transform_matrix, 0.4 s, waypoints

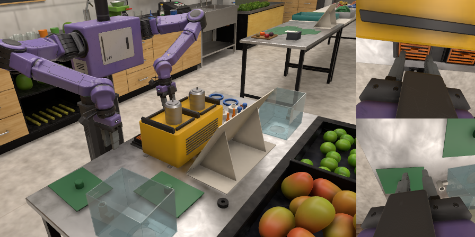R 466 -354 166, 0 1 -100, 100 9 0, 30. L 351 102 112, 16 -1 -99, -7 -100 0, 44. Base. Camera 1255 -886 718, -58 68 -45, 77 64 -4
right matrix: -0.095 0.995 -0.001 0.466 0.995 0.095 0.008 -0.354 0.008 0.000 -1.000 0.166; gripper: 0.030
left matrix: 0.985 -0.068 0.156 0.351 -0.066 -0.998 -0.013 0.102 0.157 0.003 -0.988 0.112; gripper: 0.044
base: 0.000 0.000 0.000

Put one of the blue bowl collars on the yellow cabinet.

right matrix: -0.095 0.996 -0.001 0.466 0.995 0.095 0.008 -0.354 0.008 0.000 -1.000 0.166
left matrix: 0.986 -0.165 0.007 0.365 -0.165 -0.986 0.001 0.269 0.007 -0.002 -1.000 0.110
